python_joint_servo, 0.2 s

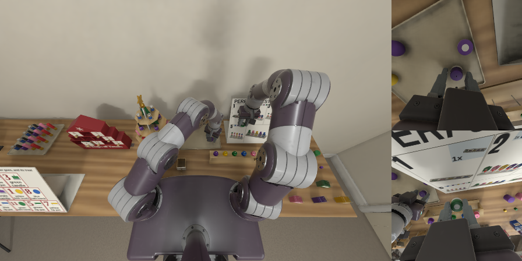R joints 12 19 26 93 0 42 -12, 449 -270 189, 0 0 -100, 1 -100 0, 29. L joints -38 57 13 74 0 36 7, 441 -106 33, -1 1 -100, -51 -86 0, 43. Torso joints 727. Base. Head 0 57. Camera 13 -2 790, 54 0 -84, 0 -100 0
right.servo_j([0.202, 0.328, 0.446, 1.629, -0.003, 0.733, -0.211])
right.gripper.move(0.029)
left.servo_j([-0.658, 0.999, 0.232, 1.284, 0.001, 0.635, 0.119])
left.gripper.move(0.043)
torso.move(0.727)
base.move(0.000, 0.000, 0.000)
head.move(-0.001, 0.994)

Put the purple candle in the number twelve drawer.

right.gripper.move(0.000)
left.servo_j([-0.658, 1.000, 0.232, 1.283, 0.000, 0.639, 0.119])
left.gripper.move(0.000)
